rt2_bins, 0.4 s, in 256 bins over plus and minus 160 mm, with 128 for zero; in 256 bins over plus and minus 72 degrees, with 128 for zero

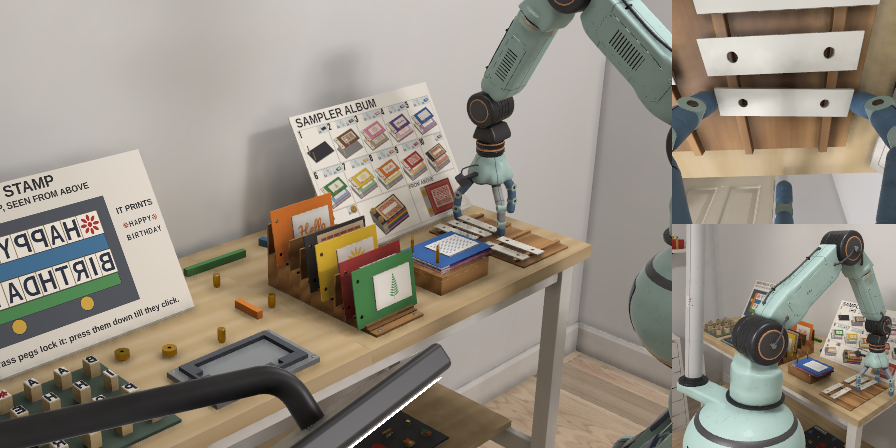R 454 -176 21, -3 -8 -100, 71 -70 4, 121, tips 0 -69 146, 59 35 146, -58 33 147. Base. Camera -405 1675 821, 52 -77 -38, -82 -57 1

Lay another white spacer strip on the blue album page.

0 128 129 138 128 128 128 75 128 129 129 124 126 129 131 126 128 128 128 128
